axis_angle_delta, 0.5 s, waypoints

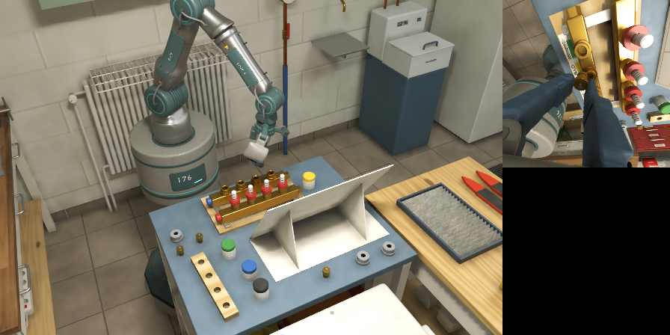R 385 206 1004, -9 -16 -98, 84 -55 1, 21. Base. Camera 1512 -313 1973, -72 31 -63, 43 90 -5

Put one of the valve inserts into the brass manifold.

position: 0.9 3.6 -2.1; rotation: 0.12 0.04 0.99 4.5; gripper: 1.3
